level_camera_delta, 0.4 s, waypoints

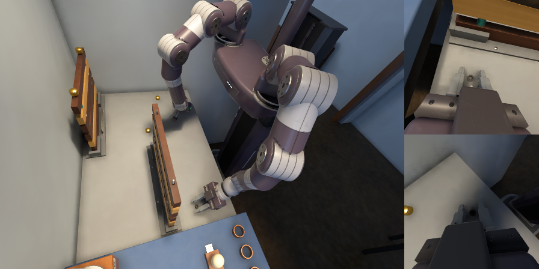R 36 773 826, 13 75 65, 98 0 -20, 32. L 124 774 254, -63 75 -20, -31 -1 95, 34. Base. Camera 1522, 15 76 63, 98 -19 0

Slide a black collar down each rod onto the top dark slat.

R500500499500500500479 L500500500500500500477 B500500500
